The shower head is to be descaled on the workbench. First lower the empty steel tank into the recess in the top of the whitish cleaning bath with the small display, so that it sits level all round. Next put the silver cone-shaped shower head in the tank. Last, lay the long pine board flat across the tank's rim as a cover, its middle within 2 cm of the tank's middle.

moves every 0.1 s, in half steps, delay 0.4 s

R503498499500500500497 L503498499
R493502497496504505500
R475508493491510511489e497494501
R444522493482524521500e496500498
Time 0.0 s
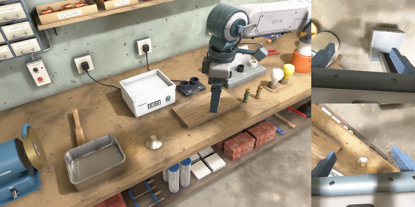C540 R537605375500600500471500404110e621562408 L457605190500600500529500596110e513494146

R414534498473542532490e490500502 L501498498
R397542506467556536500e483564508
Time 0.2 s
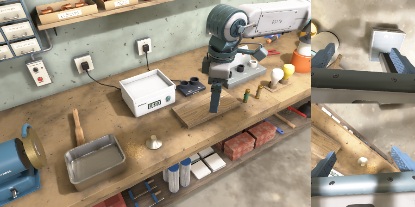C540 R537605375500600500470500405107e621561408 L457605190500600500529500596110e513494146

R393548515463566534500e483610510
R400552525461570529488
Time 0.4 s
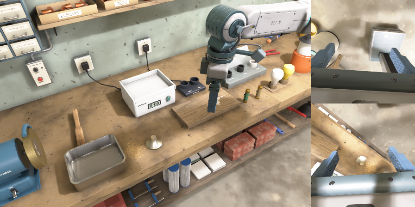C540 R533606374495600496466494406099e620561408 L457605190500600500529500596110e513494146

R408562532458576521500
R412570532457580514487
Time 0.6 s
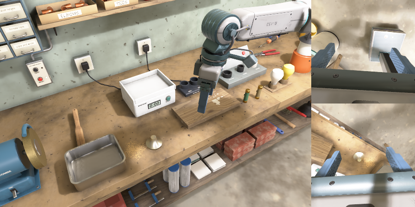C540 R525610374485598489454483413089e620563408 L457605189500600500529500596110e513494146

R414574524456578507500
R412574512458574502500
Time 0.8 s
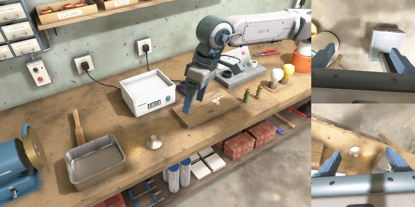C540 R517614376474595483441470425077e618574409 L457605189500600500529500596110e513494146

R407574499458570497488
R393574485456572492500
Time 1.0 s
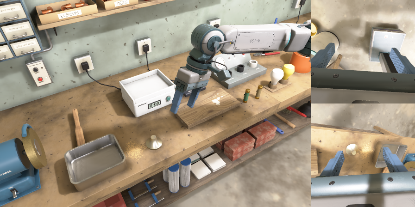C540 R508621380463590477426457449064e616586408 L457605190500600500529500596110e513494146

R379576472453576488492
R367572456452576486500
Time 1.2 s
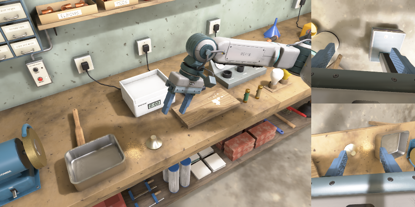C540 R503625381459588475419452465064e611604405 L457605190500600500529500596110e513494146

R361568444452576484500
R356560434453574482500
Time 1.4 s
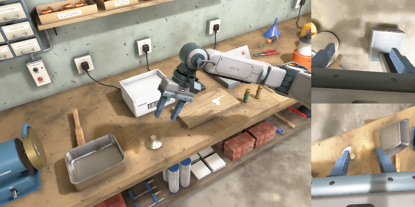C540 R492633381455585472413451494044e602621399 L457605190500600500529500596110e513494146

R357556428455574478500
R361554423457572477500
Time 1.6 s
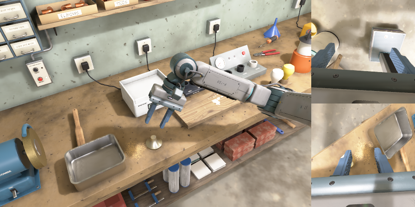C540 R484638379452583471412454513044e590636390 L457605190500600500529500596110e513494146

R366554421460570476500
R381554427466564477500
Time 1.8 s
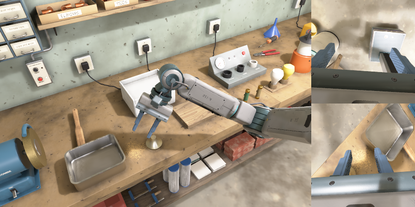C540 R473643374450581470415462537044e576646379 L457605190500600500529500596110e513494146

R399552435470558478500
R426546449477548482500
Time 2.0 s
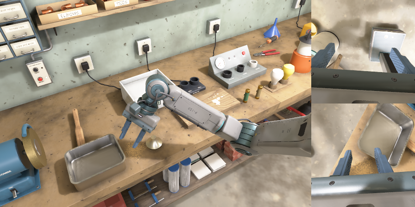C540 R461648368449581470423473557044e564652367 L457605189500600500529500596110e513494146

R449538463484536487500
R472526479491522492500
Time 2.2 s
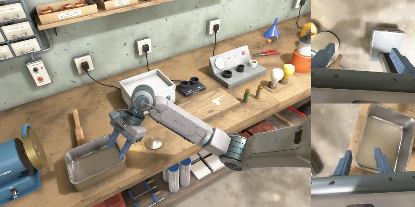C540 R451653362449581470433485573044e554654356 L457605189500600500529500596110e514494146

hold
hold
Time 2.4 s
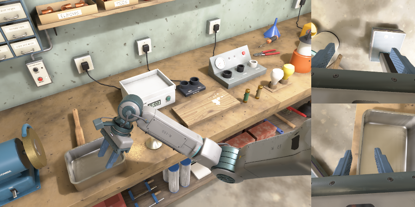C540 R443657357450582472444495583044e547655349 L457605189500600500529500596110e514494146

hold
hold
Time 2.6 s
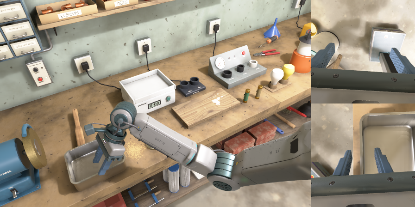C540 R440660355450582473451499587044e545655345 L457605189500600500529500596110e514494146

hold
hold
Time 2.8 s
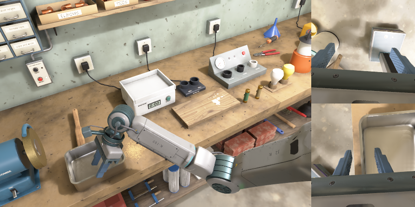C540 R439661354450583473452500588044e544655344 L457605189500600500529500596110e514494146

R504496500
R504494500
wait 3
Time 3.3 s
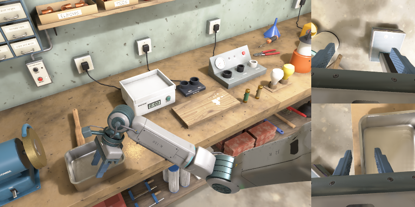C540 R439661354450582473452500588044e544655344 L457605189500600500529500596110e514494146

hold
R502520501
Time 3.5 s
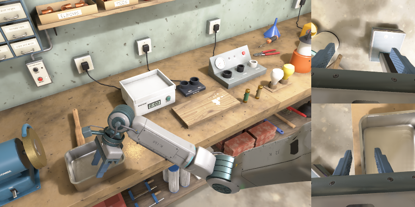C540 R440660354450583473452500588044e544655344 L457605189500600500529500596110e514494146

R501542503
R501558503
R501556503500500500460
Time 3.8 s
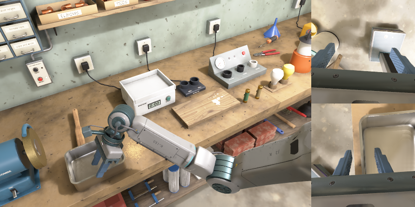C540 R440660354450583473452500588044e544655344 L457605189500600500529500596110e514494146

R502540501500500500460
R500522500502502501460
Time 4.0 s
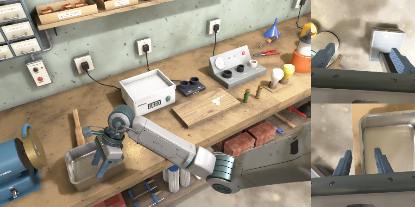C540 R440664355450583473452500588044e545656344 L457605189500600500529500596110e514494146

hold
hold
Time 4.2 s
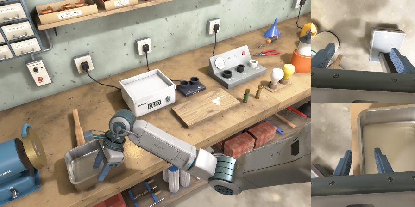C540 R439668355450583473452500588044e546657343 L457605189500600500529500596110e514494146

R502498501500500500470
hold
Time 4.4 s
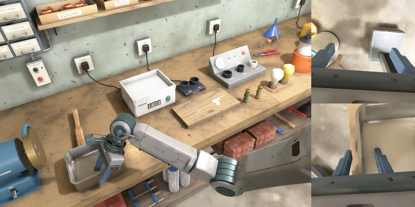C540 R439670355450583473453500588044e547658343 L457605189500600500529500596110e514494146

hold
hold
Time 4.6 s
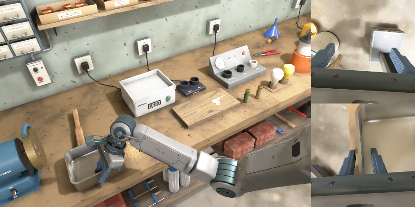C540 R439671355450583474453500588008e547658342 L457605189500600500529500596110e514494146

hold
hold
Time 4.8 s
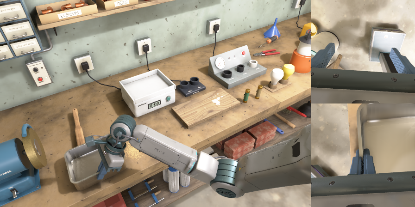C540 R439671355450583474453500588003e547658342 L457605189500600500529500596110e514494146

hold
R504472506
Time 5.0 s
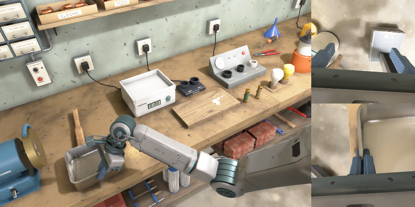C540 R439671355450583474453500588003e547658342 L457605189500600500529500596110e514494146

R508446517
R516414548502498501500
R528396582
R541390613504496502500
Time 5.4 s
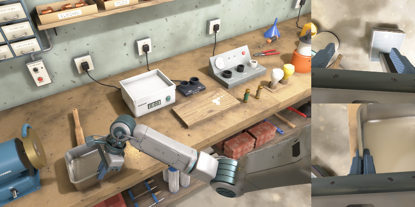C540 R439671355450583473453500588003e547658343 L457605189500600500529500596110e514494146

R551394631
R556404639504496502500
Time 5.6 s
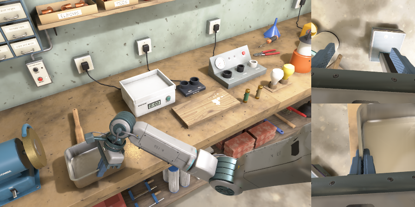C540 R440665357451583473453500588003e546656345 L457605189500600500529500596110e514494146

R560412643
R563420647
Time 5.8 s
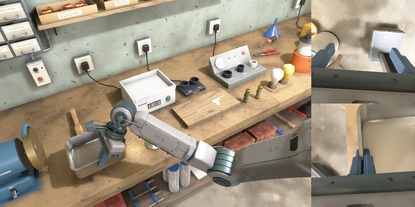C540 R442656365451583473452500588003e546652354 L457606189500600500529500596110e514494146

R567430648
R572444651
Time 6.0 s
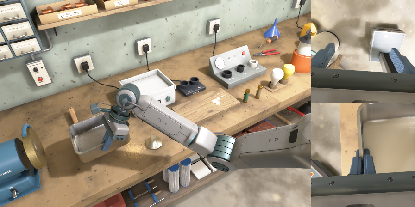C540 R448647379451583473451499587003e549647364 L457605189500600500529500596110e514494146

R578456653
R582470653500502500500
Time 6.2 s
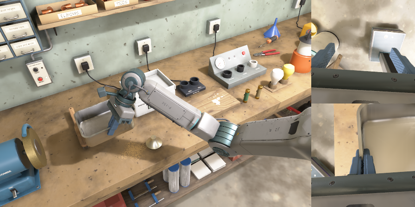C540 R451642388451583473450499587003e552641374 L457605190500600500529500596110e514494146

R585478652
R588490651500504500500
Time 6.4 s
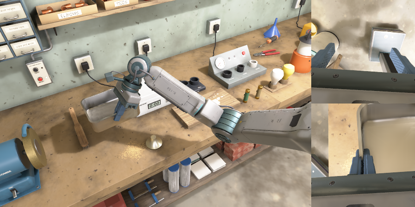C540 R457638400451583473450499587003e556635382 L457605189500600500529500596110e514494146

R589498647
R584508634502504501500
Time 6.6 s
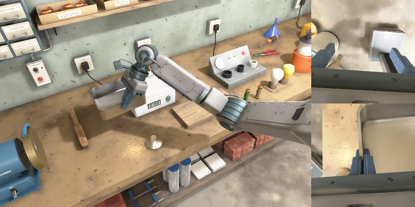C540 R463635413451583473450499587003e562629388 L457605190500600500529500596110e514494146

R577514616502504501500
R562518590502504501500
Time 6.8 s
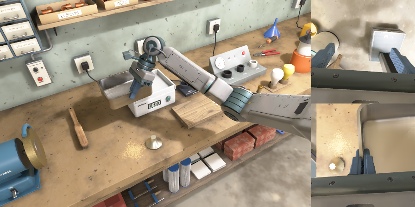C540 R471634428451583472451500587003e566624394 L457605190500600500529500596110e514494146

R547518564
R528512536
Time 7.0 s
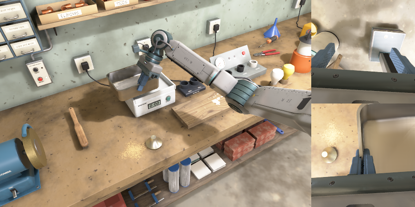C540 R478635439451583473452500587003e570620397 L457605190500600500529500596110e514494146

hold
hold
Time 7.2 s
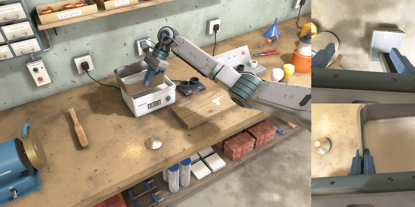C540 R482637445450583473452500588003e572617399 L457605190500600500529500596110e514494146

hold
hold
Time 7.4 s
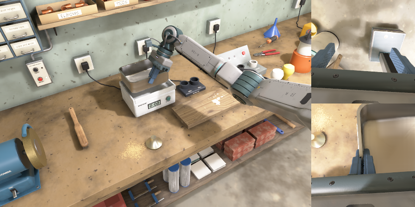C540 R485639450450583473453500588003e573616400 L457605190500600500529500596110e514494146

hold
hold
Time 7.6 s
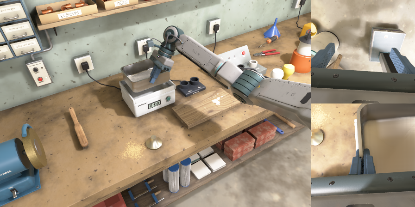C540 R485639450450583474453500588003e573616400 L457605190500600500529500596110e513494146

R502494496
R501492494
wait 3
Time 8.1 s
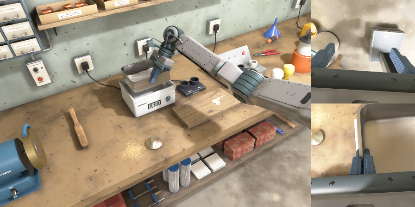C540 R485639450450583474453500588003e573616400 L457605190500600500529500596110e514494146

hold
R503508493
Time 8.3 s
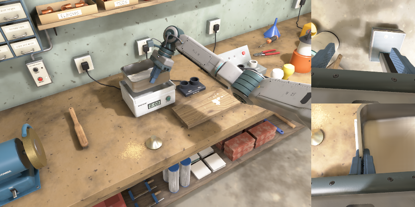C540 R485639450450583474453500588003e573616400 L457605190500600500529500596110e514494146

R504522491
R504536491
R502542494
